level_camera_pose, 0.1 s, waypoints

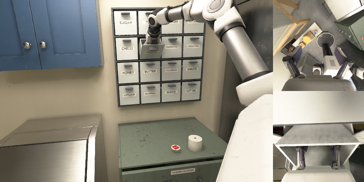R 85 -14 976, -9 69 72, 99 0 13, 58. L -372 -72 246, 0 100 0, 61 0 79, 96. Camera 1363, -1 24 97, 100 4 0
R521497494491569572599500513058 L407482311500600500561500579096

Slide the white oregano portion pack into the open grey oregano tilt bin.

R521496493491569572599500513058 L407482312500600500561500579096
